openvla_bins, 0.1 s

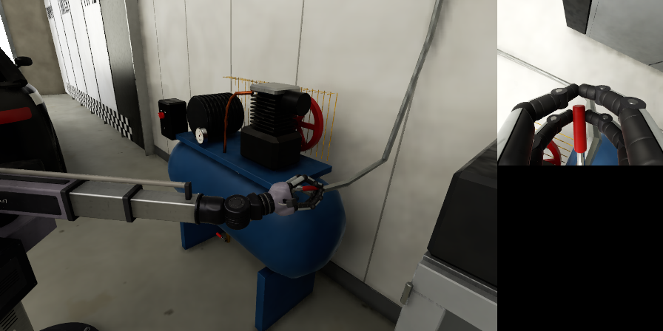R 199 67 794, 93 -23 28, 23 97 2, 0, tips 18 -7 144, 18 5 143, -18 11 145, -18 -14 146. Camera 1280, 2 -92 -40

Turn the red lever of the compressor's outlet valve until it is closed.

129 133 129 138 124 137 0 128 128 128 128 128 128 128 128 128 128 128 128
